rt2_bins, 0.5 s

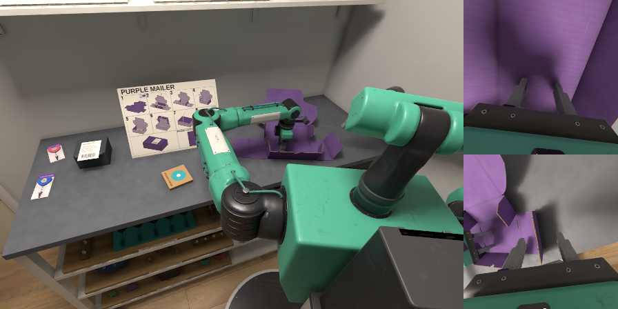R 665 -220 133, 22 37 -90, 8 -93 -36, 56. L 627 74 18, 1 1 -100, -100 -8 -1, 48. Base. Camera -259 271 747, 74 3 -67, 8 -100 4

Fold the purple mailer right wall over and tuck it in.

0 120 139 129 111 131 123 190 127 127 118 128 128 128 143 128 128 128
